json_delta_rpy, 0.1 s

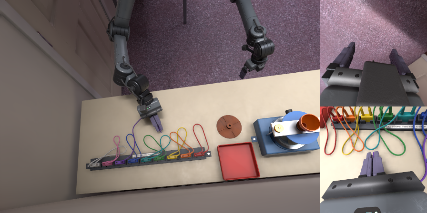R 543 -455 804, 76 -1 -65, -6 -100 -5, 7. L 445 130 629, 0 0 -100, 0 -100 0, 94. Base. Camera 790 -454 1638, -37 5 -93, 43 89 -12

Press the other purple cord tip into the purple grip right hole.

{"right": {"position": {"x": 0.8, "y": -7.0, "z": 9.4}, "rotation": {"roll": 5.8, "pitch": 0.7, "yaw": -6.4}, "grip": 0.00}}
